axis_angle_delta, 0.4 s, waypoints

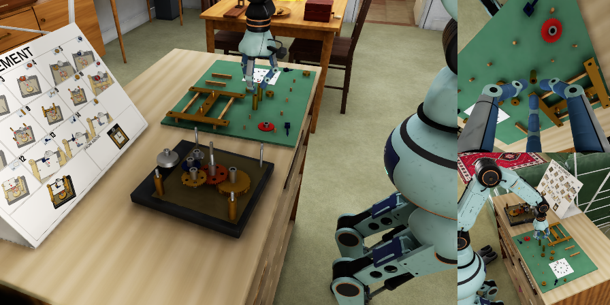R 434 -39 87, 0 0 -100, 91 41 0, 24, tips 0 -20 147, 17 10 146, -17 10 146. Base. Camera 240 786 500, 25 -75 -61, -95 -31 -1

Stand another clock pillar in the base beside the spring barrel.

position: -0.1 0.0 -3.6; rotation: 0.56 -0.40 -0.73 0.6; index: -0.1 0.0 0.0; middle: 0.0 0.0 0.0
base: 0.0 0.0 0.0
